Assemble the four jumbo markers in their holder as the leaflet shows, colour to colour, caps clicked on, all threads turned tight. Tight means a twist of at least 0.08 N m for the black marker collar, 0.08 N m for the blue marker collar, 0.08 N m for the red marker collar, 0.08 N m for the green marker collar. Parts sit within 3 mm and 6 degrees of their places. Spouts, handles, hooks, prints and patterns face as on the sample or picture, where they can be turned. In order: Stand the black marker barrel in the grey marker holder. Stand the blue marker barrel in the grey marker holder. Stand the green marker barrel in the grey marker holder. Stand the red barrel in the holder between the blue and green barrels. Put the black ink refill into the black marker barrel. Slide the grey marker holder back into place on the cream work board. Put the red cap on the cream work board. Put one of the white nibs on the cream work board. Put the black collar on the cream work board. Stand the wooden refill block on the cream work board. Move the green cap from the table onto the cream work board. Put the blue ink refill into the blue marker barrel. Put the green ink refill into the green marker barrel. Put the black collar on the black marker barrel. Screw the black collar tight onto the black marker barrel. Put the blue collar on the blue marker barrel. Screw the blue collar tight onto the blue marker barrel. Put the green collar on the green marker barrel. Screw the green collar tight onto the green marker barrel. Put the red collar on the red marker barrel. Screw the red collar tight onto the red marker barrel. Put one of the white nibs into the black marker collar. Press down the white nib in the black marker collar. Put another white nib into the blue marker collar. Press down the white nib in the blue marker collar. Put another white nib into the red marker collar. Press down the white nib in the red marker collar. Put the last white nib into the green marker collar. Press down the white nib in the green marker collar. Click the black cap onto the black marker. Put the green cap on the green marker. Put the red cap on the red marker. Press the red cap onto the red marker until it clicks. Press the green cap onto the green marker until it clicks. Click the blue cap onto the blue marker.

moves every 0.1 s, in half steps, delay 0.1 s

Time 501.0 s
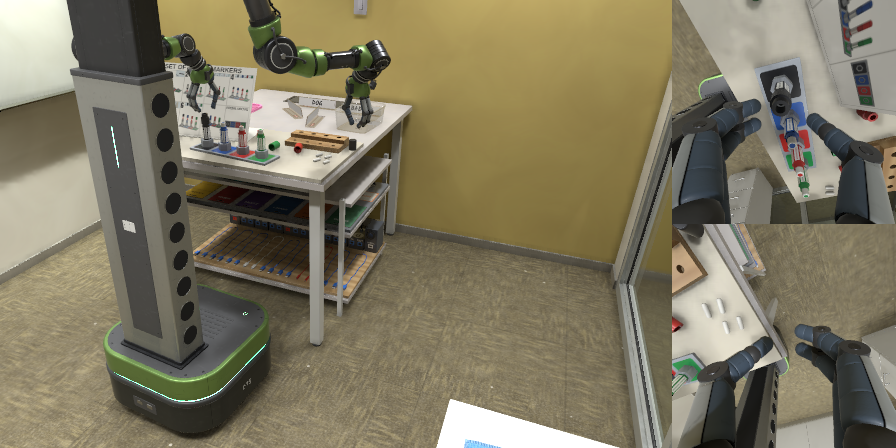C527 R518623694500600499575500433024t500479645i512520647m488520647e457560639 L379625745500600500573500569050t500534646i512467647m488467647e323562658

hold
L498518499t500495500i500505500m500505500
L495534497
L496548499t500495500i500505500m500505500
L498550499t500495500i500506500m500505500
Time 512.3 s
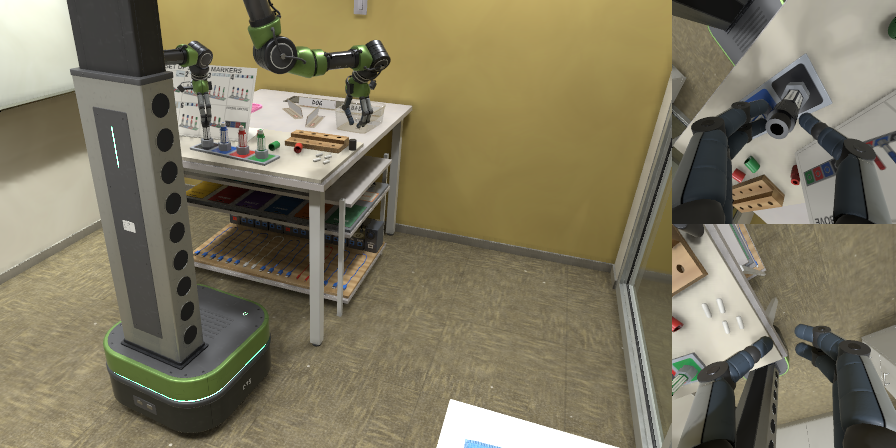C527 R518623694500600500575500433024t500479645i512520647m488520647e457560639 L377637745512597478455525585034t500526645i512474647m488475647e331564671

L495498495501362502500
L495498495501362502500
L496498493501362502500
L496500493501360502500
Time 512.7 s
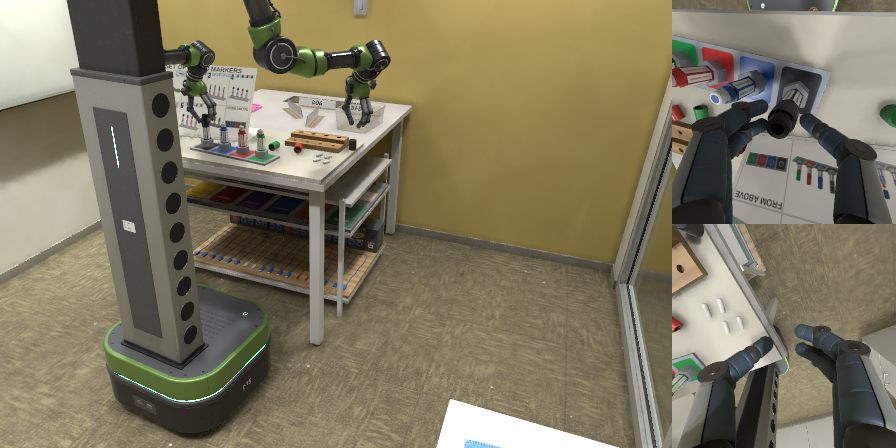C527 R518623694500600499575500433024t500479645i512520647m488520647e457560639 L377637745524597493407525528034t500526645i512474647m488475647e332564673

L498500492501360502500
L498500494500362500500
L500498494500362500500
L501498496500362500500
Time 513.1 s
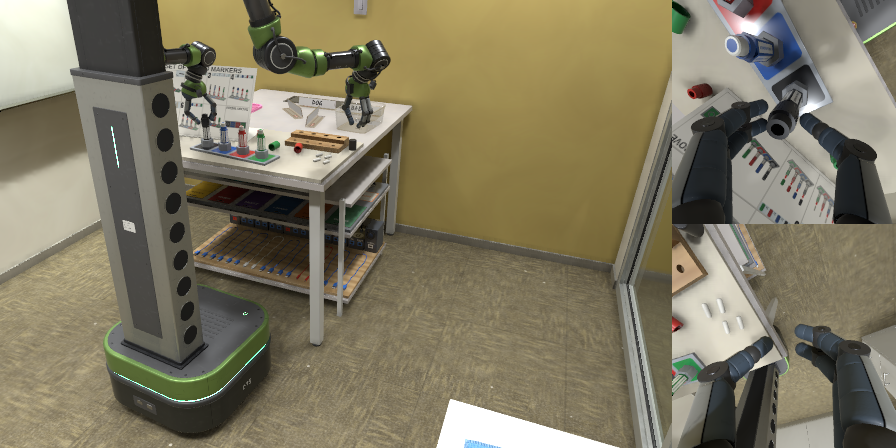C527 R518623694500600500575500433024t500479645i512520647m488520647e457560639 L377637744522597512415525454034t500526645i512474647m488475647e333564674

L503498495498362501500
L503500495498362501500
L503500497498360499500
L503500497500360500500
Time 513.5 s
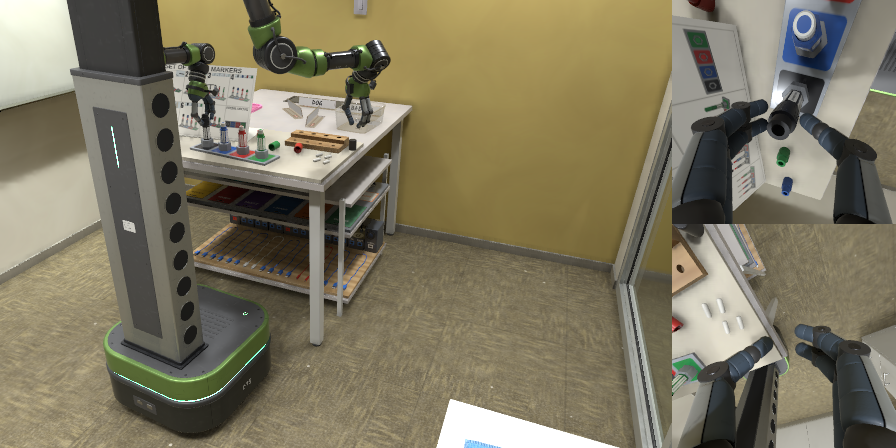C527 R518623694500600500575500433024t500479645i512520647m488520647e457560639 L378637744507597524472525407034t500526645i512474647m488475647e333564675

L504498499500360500500
L504498499500362500500
L502498501499362498500
L502500501499362498500
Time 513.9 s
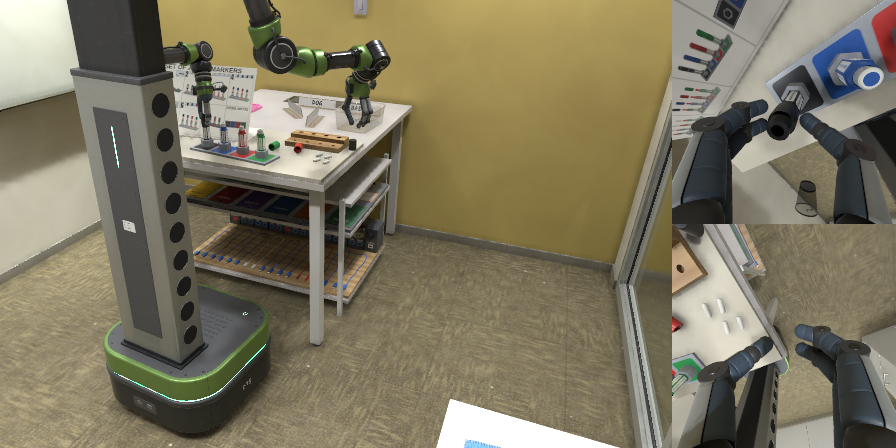C527 R518623694500600499575500433024t500479645i512520647m488520647e457560639 L378637744487597522546525415034t500526645i512474647m488475647e333564674

L501500502499360498500
L501500504499360498500
L501498504499360498500
L501498504501362498500
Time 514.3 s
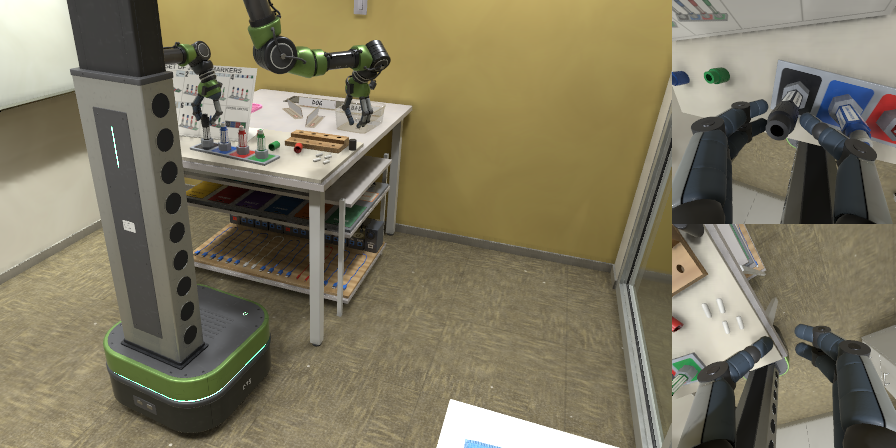C527 R518623694500600499575500433024t500479645i512520647m488520647e457560639 L378637745476597506593525473034t500526645i512474647m488475647e332564673

L499498504502362499500
L497500505502366499500
L497500503502382499500
L499500502501406498500
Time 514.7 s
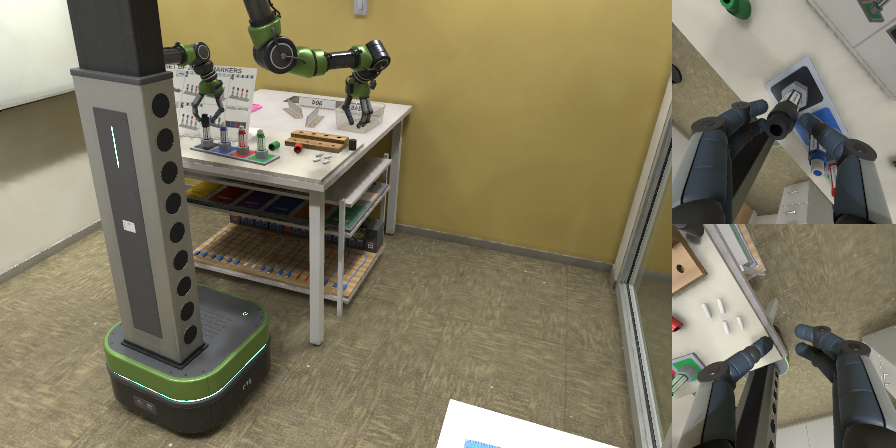C527 R518623694500600500575500433024t500479645i512520647m488520647e457560639 L378637745478597488585525546034t500526645i512474647m488475647e331564671

L500498500501440498500
L500498500
hold
hold
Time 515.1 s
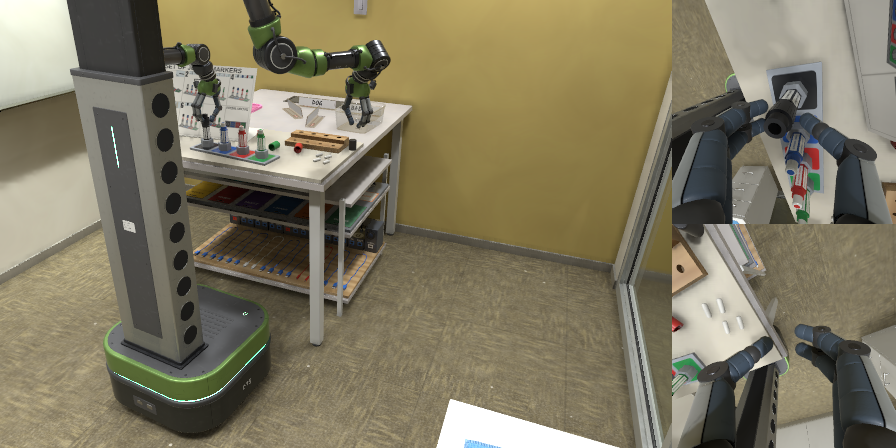C527 R518623694500600499575500433024t500479645i512520647m488520647e457560639 L379637745484597482565524572034t500526645i512474647m488475647e330564671

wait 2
Lt500496500i500506499m500505500
hold
Li500506500m500505500
L498500499500502500500t500496500i500505500m500505500
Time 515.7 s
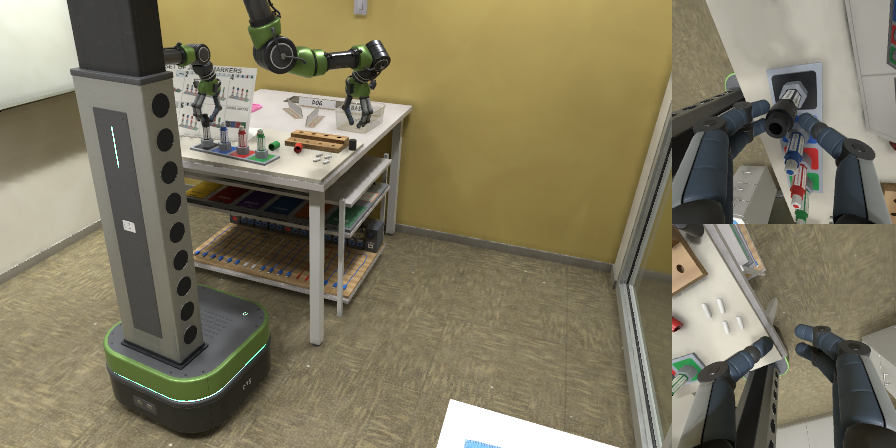C527 R518623694500600500575500433024t500479645i512520647m488520647e457560639 L379637745484597482565524572029t500524645i512478647m488478647e330564671

Lt500496500i500499500m500502500
L498500499500508500500t500499501i500499500m500500499
L499500498500526500500t500497499i500504499m500503499
L501500496500550500500t500494498i500509498m500507498
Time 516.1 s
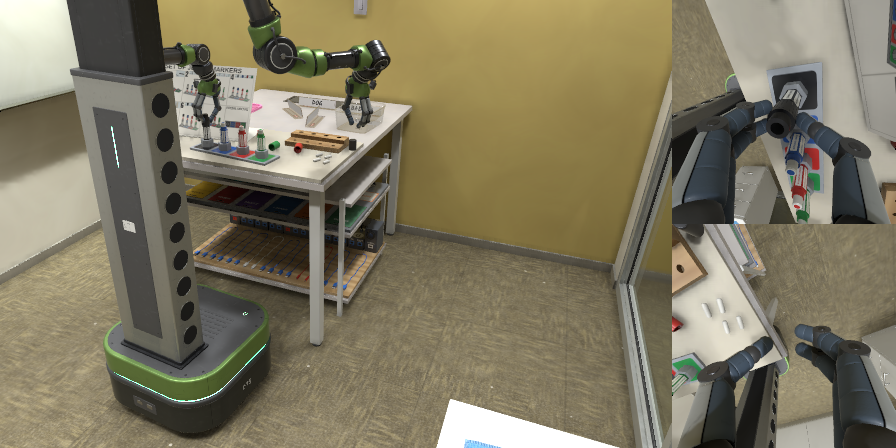C527 R518623693500600500575500433024t500479645i512520647m488520647e457560639 L378637745484597482566524571025t500521646i512479647m488480647e330564671

L500500494500584500500i500508498
L500500494500612500500t500493498i500507498m500507498
L500500494500630500500
L500500494500636500500
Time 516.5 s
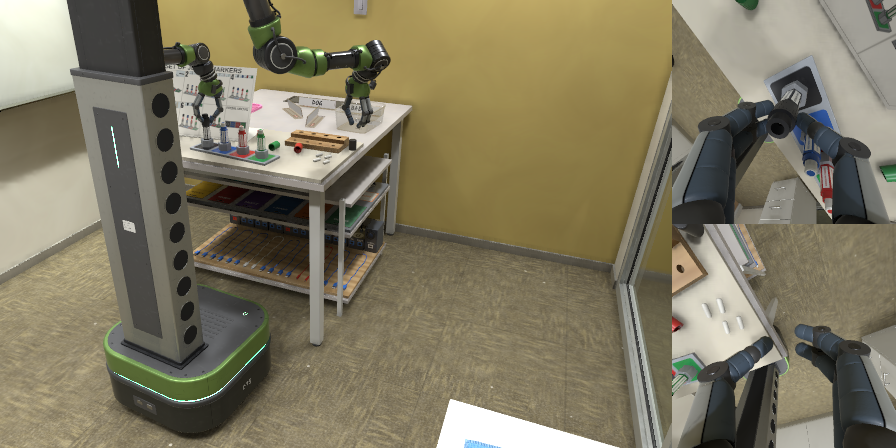C527 R518623694500600499575500433024t500479645i512520647m488520647e457560639 L378637745478597490588525540023t500521645i512481647m488481646e330564671

L500500492499638498500t500491497i500507498m500507498
L498500492499640498500t500490497i500508498m500508498
L498500492499640498500t500490496i500509497
L496500495500640500500
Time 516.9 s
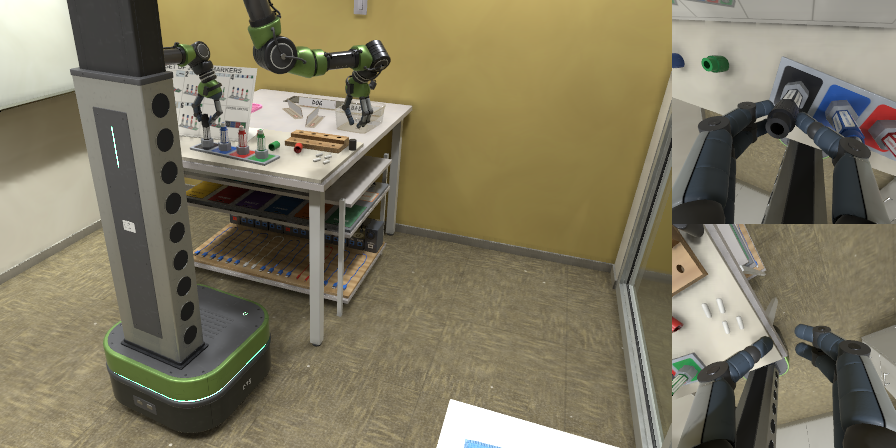C527 R518623694500600500575500433024t500479645i512520647m488520647e457560639 L378637744477597509591525467022t500520645i512481647m488482646e331564672

L495500495498638501500
L495498495498638501500t500491497m500509497
L493498496498638501500
L493500498498640501500
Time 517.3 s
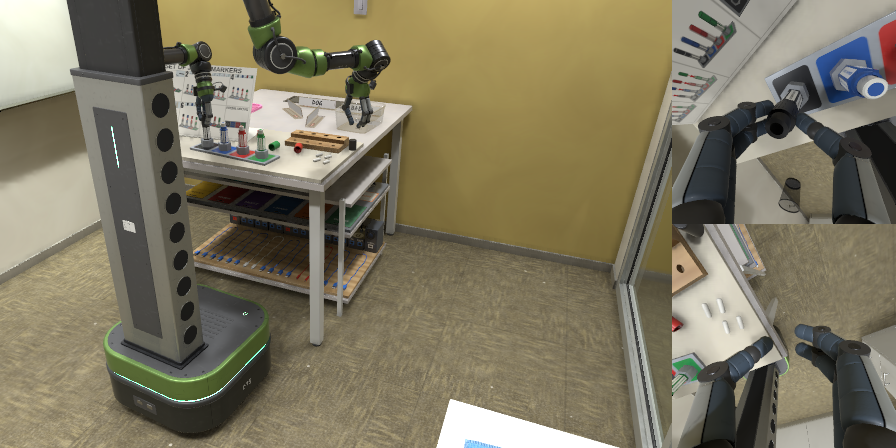C527 R518623693500600500575500433024t500479645i512520647m488520647e457560639 L378637744489597523541525412022t500520644i512481647m488482647e332564674

L491500498500640500500
L492500500500640500500
L494500500500638500500
L494500502498638501500
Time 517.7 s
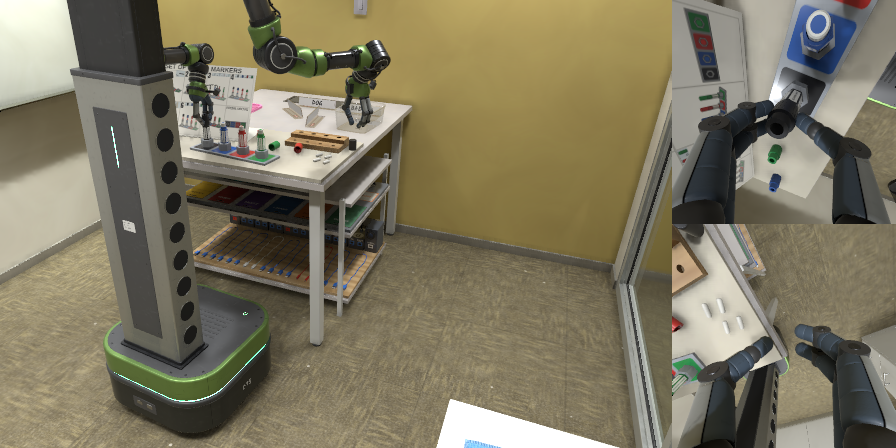C527 R518623694500600500575500433024t500479645i512520647m488520647e457560639 L377637744509597523466525409022t500520644i512481647m488482646e333564675

L495500504499638502500
L495500504501640502500
L495500504501640502500
L497500505500640500500
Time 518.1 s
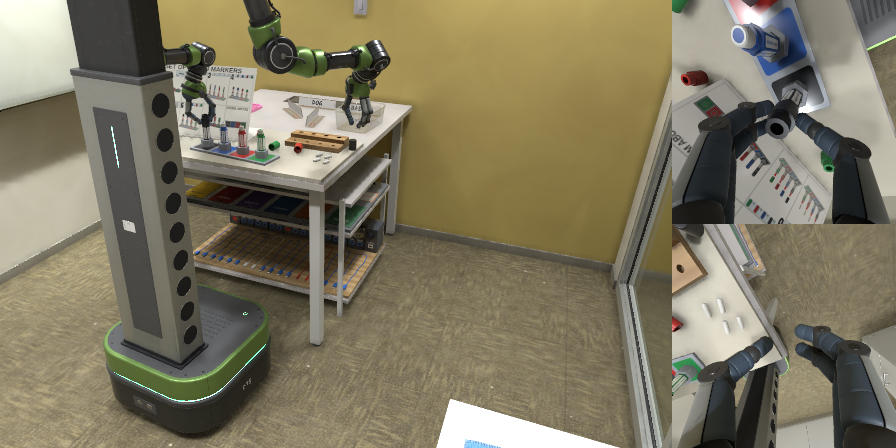C527 R518623694500600499575500433024t500479645i512520647m488520647e457560639 L377637744522597510412525460022t500520644i512481647m488482646e333564675

L497500505500640500500
L499500504500640500500
L499500504501640502500
L501500504502640501500
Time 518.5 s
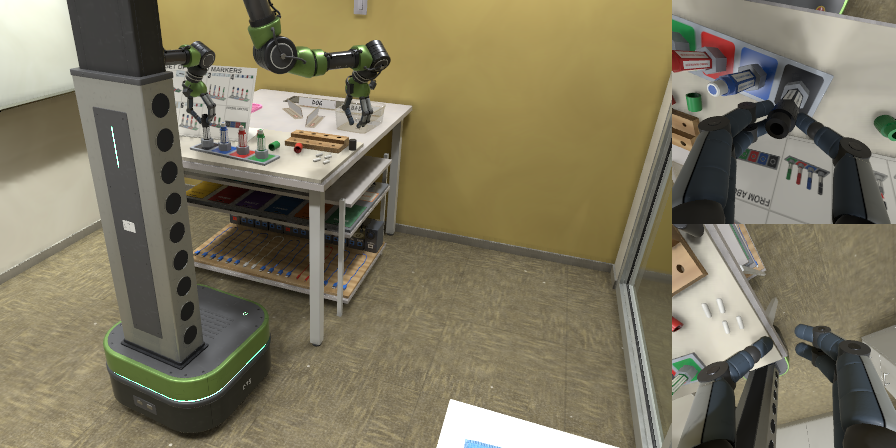C527 R518623693500600500575500433024t500479645i512520647m488520647e457560639 L377637745523597491410525535022t500520644i512481647m488482646e332564673

L503500503502638499500
L503500503502638499500
L504500501502638499500
L504500501502636499500
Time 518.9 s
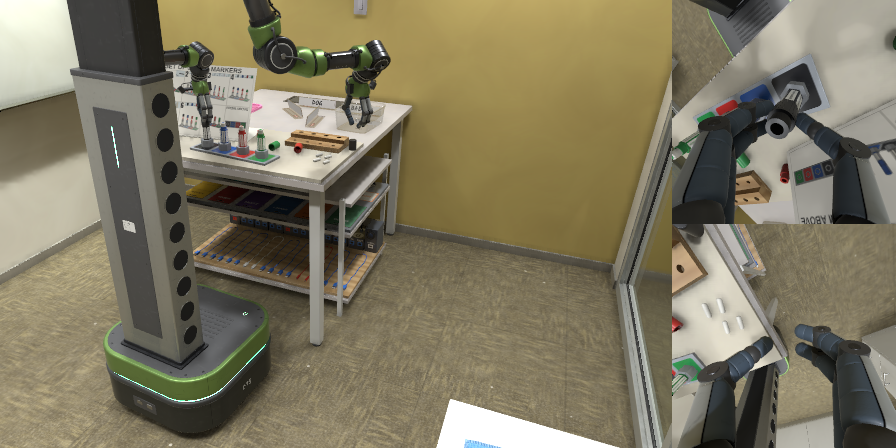C527 R518623694500600500575500433024t500479645i512520647m488520647e457560639 L378637745510597477461525589022t500520644i512481647m488482646e331564672

L504500501502618499500
L502500501502594499500
L500500500502560499500
hold
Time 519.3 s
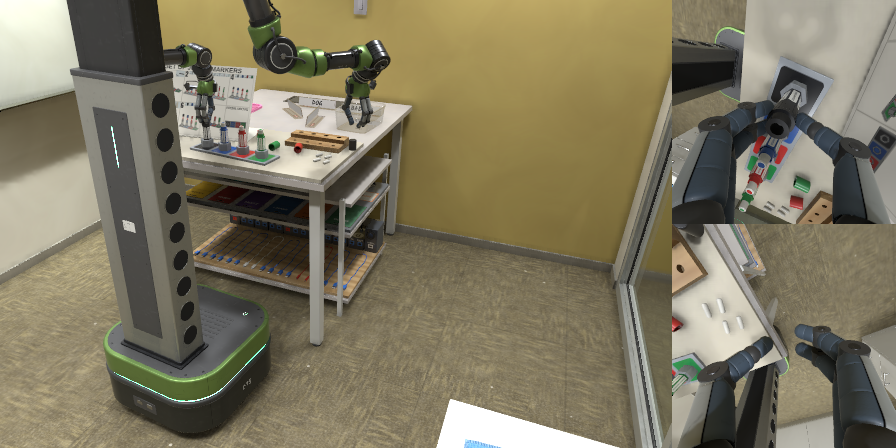C527 R518623693500600500575500433024t500479645i512520647m488520647e457560639 L378638745493597476527524593022t500520644i512481647m488482646e330564671

hold
hold
hold
hold
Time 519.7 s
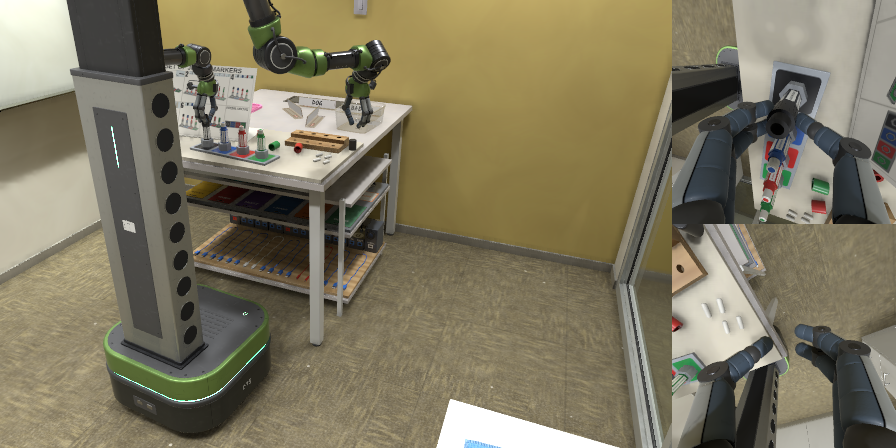C527 R518623693500600500575500433024t500479645i512520647m488520647e457560639 L378638745490597478539524589022t500520644i512481647m488482646e330564671

Lt500495499i500505499m500504499
L498500501500498500500t500499500i500501500m500501500
L498500501500496500500t500502500i500498500m500498500
L498500499500490500500t500503500i500497500m500497500
L496500499500472500500t500504500i500497500m500497500
L496498499500448500500i500497500
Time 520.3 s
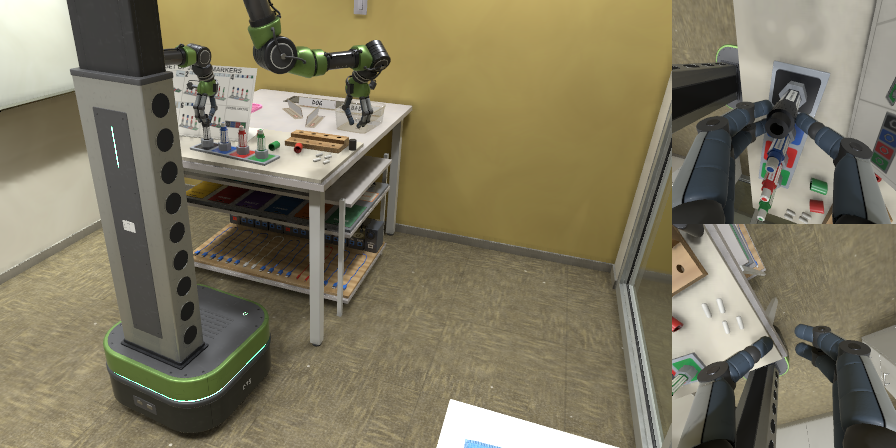C527 R518623693500600500575500433024t500479645i512520647m488520647e457560639 L378638746491597478537524590026t500522645i512478647m488479647e330564671

L493498498500416500500t500501500m500498500
L493498498500388500500i500498500m500497500
L491498498500372500500t500501500
L491500498500364500500
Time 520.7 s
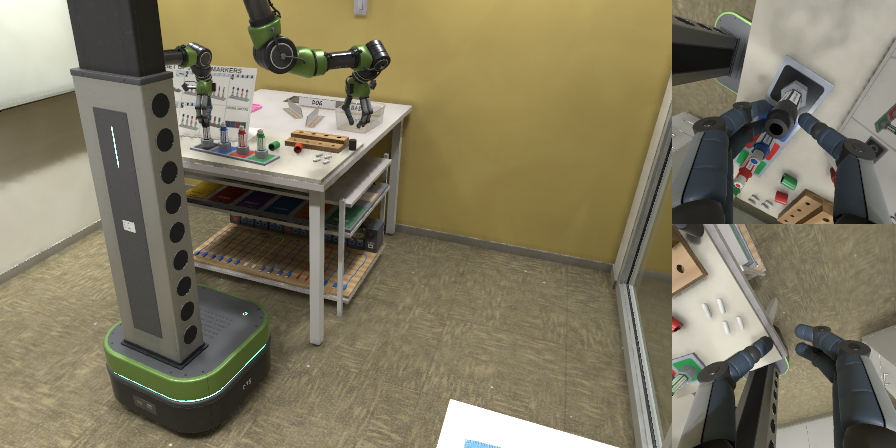C527 R518623694500600499575500433024t500479645i512520647m488520647e457560639 L378637745500597475499525597031t500525645i512476647m488477647e330564671

L493500498500362500500
L493500496501360502500
L495498495501360502500t500501501
L495498495501360502500
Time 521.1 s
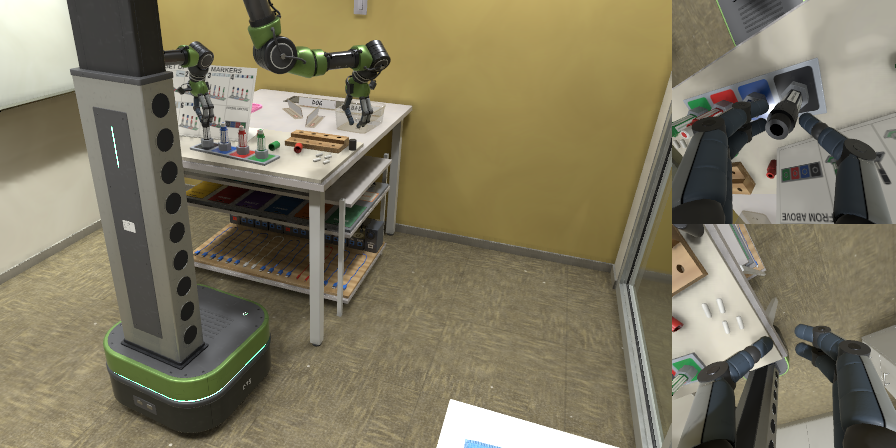C527 R518623694500600499575500433024t500479645i512520647m488520647e457560639 L377637745518597482432525568033t500525645i512475647m488475647e331564672

L496498495501362502500
L498500494500362500500
L498500492500362500500
L498500492500362500500
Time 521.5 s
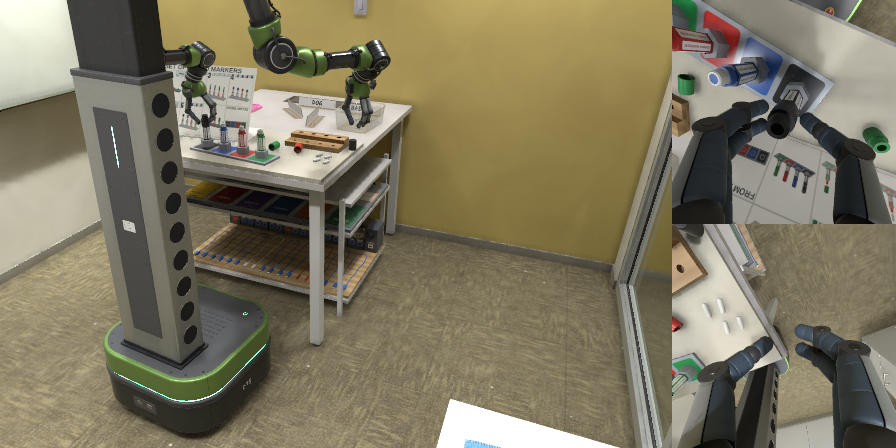C527 R518623694500600500575500433024t500479645i512520647m488520647e457560639 L377637744525597500403525499034t500526646i512475647m488475647e332564674

L500500494498362501500
L500498494498362501500
L503498495498362501500
L503498495498360501500
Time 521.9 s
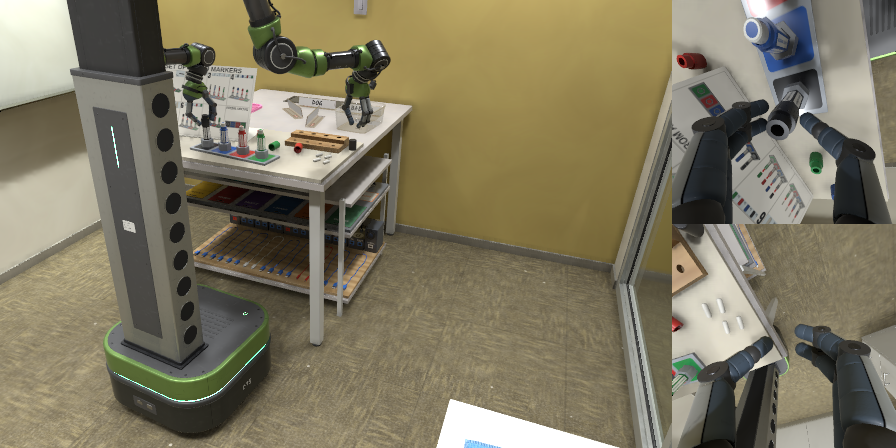C527 R518623694500600500575500433024t500479645i512520647m488520647e457560639 L377637744518597518432525431034t500526646i512475647m488475647e333564675

L503500497500360500500
L503500497500360500500
L504500499500362500500
L504498499498362499500
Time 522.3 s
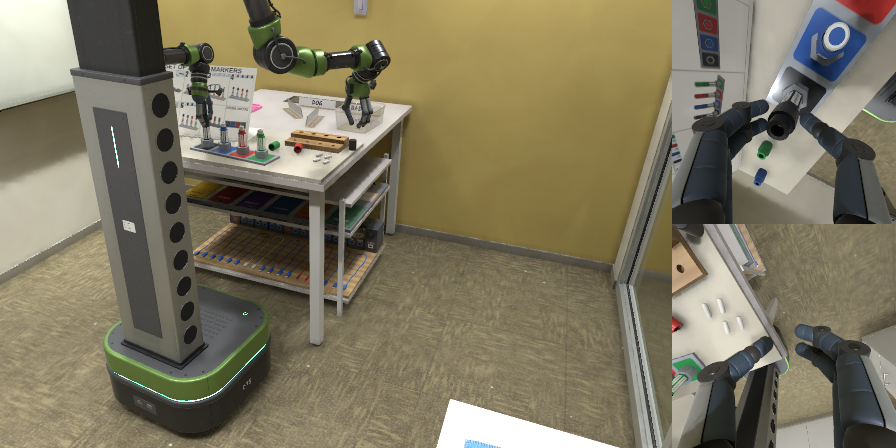C527 R518623694500600499575500433024t500479645i512520647m488520647e457560639 L378638744500597525501525403034t500526646i512475647m488475647e333564675

L502498501499362498500
L502498501499360498500
L501500502500360500500
L501500504499360498500
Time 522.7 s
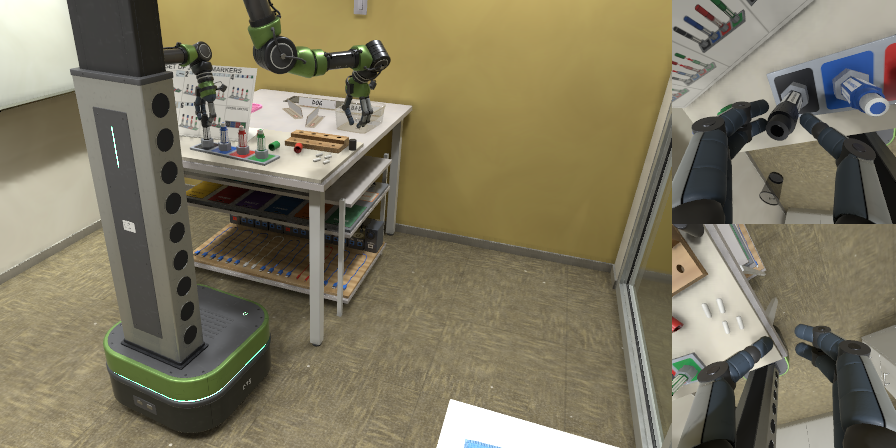C527 R518623694500600499575500433024t500479645i512520647m488520647e457560639 L378637744482597517569525432034t500526646i512475647m488475647e332564673

L501498504499362498500
L499498504501362498500
L499498504502362499500
L497500503502364499500
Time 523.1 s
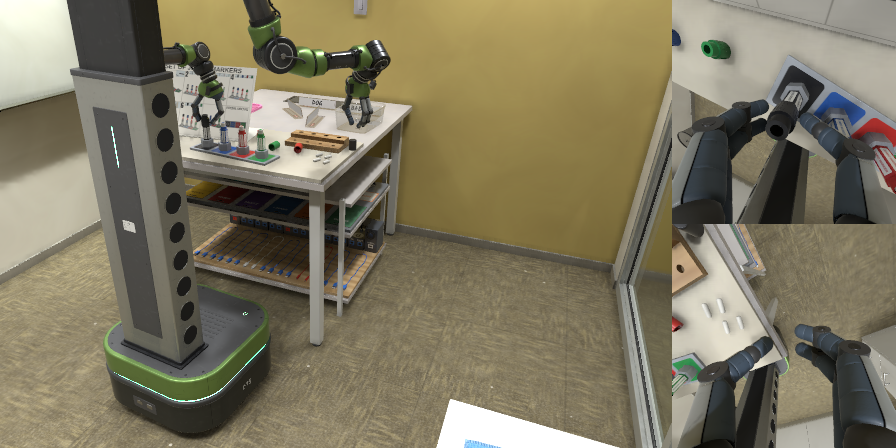C527 R518623694500600500575500433024t500479645i512520647m488520647e457560639 L378637745475597499597525501034t500526646i512475647m488475647e331564672

L499500502501382498500
L499500502501406498500
L501498502501440498500
L500498500
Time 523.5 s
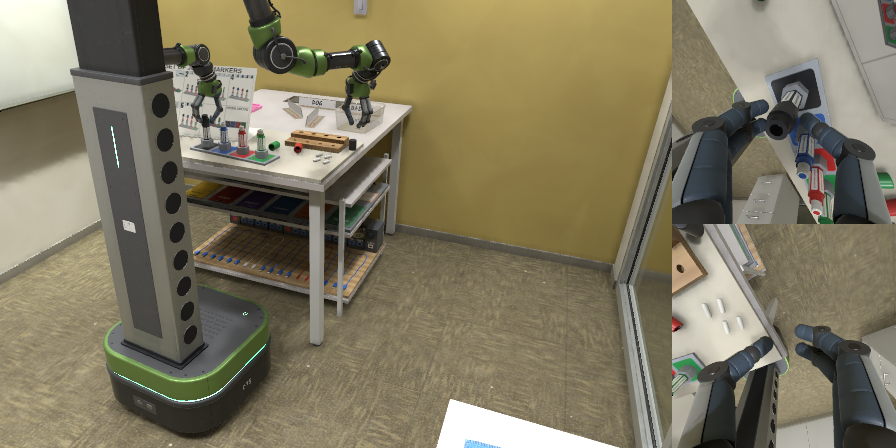C527 R518623694500600500575500433024t500479645i512520647m488520647e457560639 L378638745481597484574525563034t500526646i512475647m488475647e330564671

hold
hold
hold
hold
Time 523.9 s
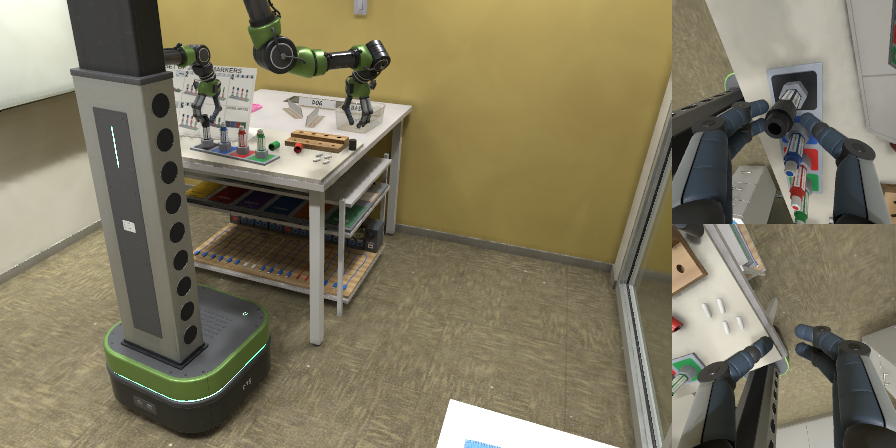C527 R518623694500600500575500433024t500479645i512520647m488520647e457560639 L379637745484597482565524572034t500526646i512475647m488475647e330564670

hold
hold
L496500499
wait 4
Lt500494500i500506500m500505500
L499498498
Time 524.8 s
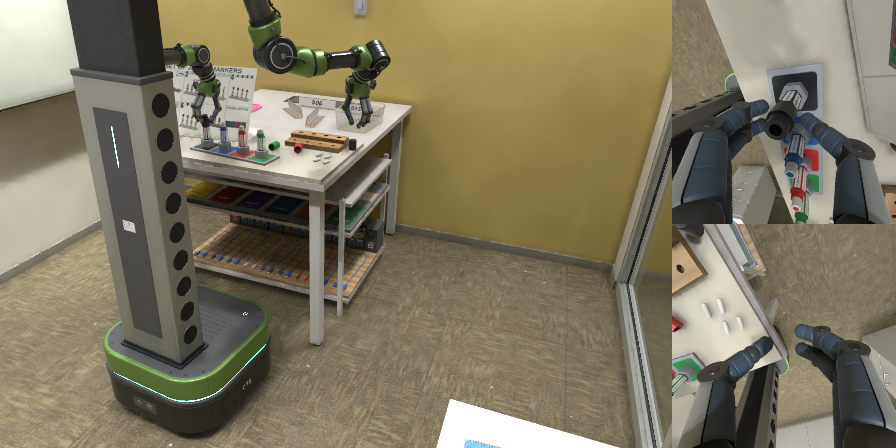C527 R518623694500600500575500433024t500479645i512520647m488520647e457560639 L378638745484597482565524572034t500526646i512475647m488475647e330564670

L499498498500502500500t500494500i500506500m500506500
Lt500494500i500506500m500506500
Lt500498499i500502499m500501499
L498500499500506500500t500494497i500505498m500504498
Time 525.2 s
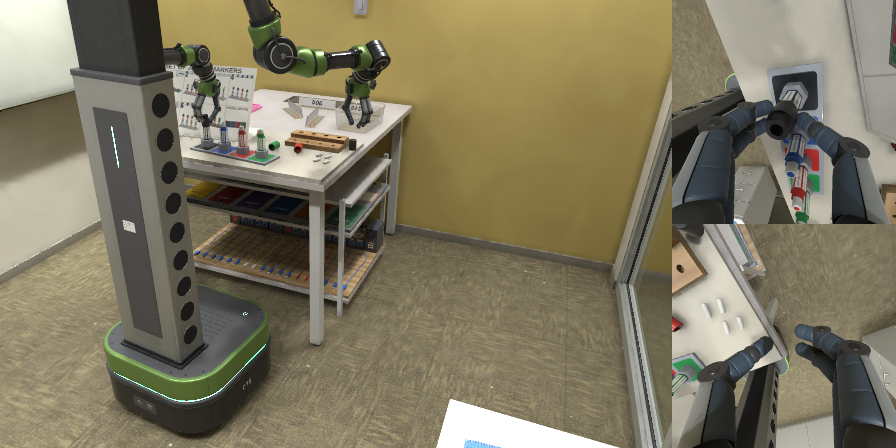C527 R518623694500600499575500433024t500479645i512520647m488520647e457560639 L378637745484597482565524572025t500521646i512480647m488479647e330564670

L499500498500526500500t500490496i500507497m500507497
L499500496500552500500t500488495i500509497m500509497
L501498496500586500500t500489496
L500498494500612500500
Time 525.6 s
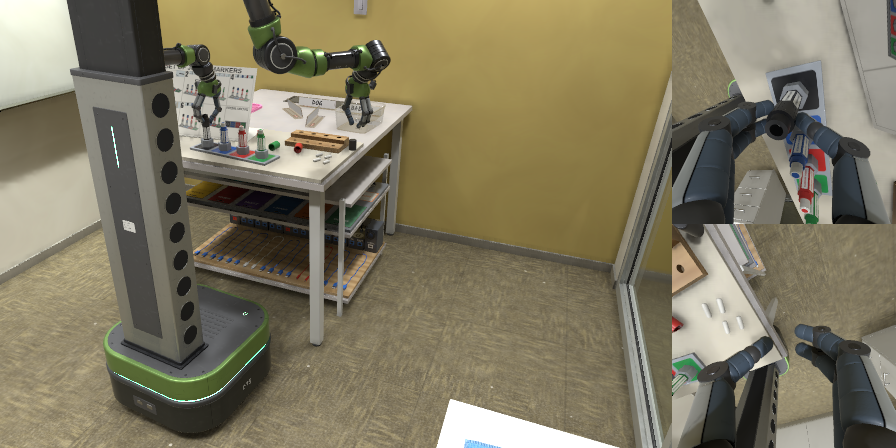C527 R518623694500600499575500433024t500479645i512520647m488520647e457560639 L378638745482597484573524564023t500520645i512481647m488480646e330564670

L502498493500630500500t500490497
L500498494500638500500
L500500492500640500500
L498500492499640498500
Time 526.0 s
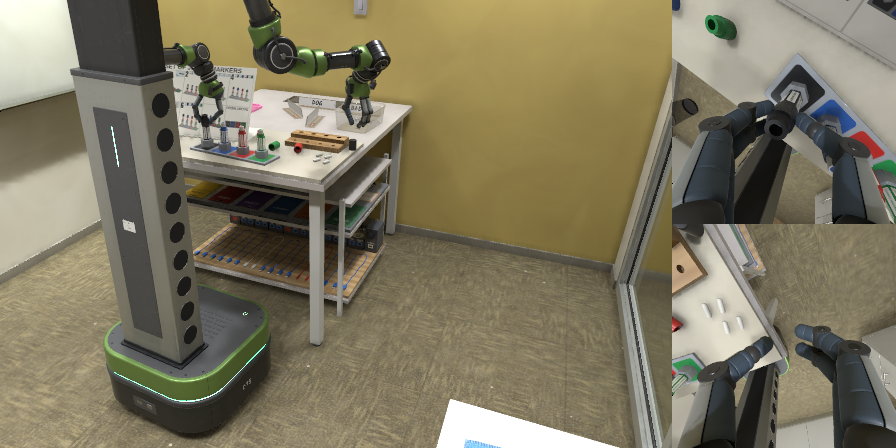C527 R519623694500600499575500433024t500479645i512520647m488520647e457560639 L378638744475597499597525504022t500520645i512481647m488480646e331564671

L496500493498640499500
L496500495498640499500
L495500495498640501500
L495500495500642500500
